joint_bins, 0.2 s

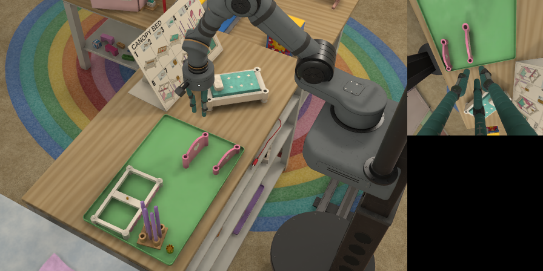R joints 9 -23 42 112 -10 32 67, 550 56 182, -2 -2 -100, 86 51 -3, 28. Torso joints 865. Base. Camera -32 1059 1496, 31 -54 -78, -87 -49 -1

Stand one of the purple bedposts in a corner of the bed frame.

113 124 124 129 129 132 151 56 128 128 128 128
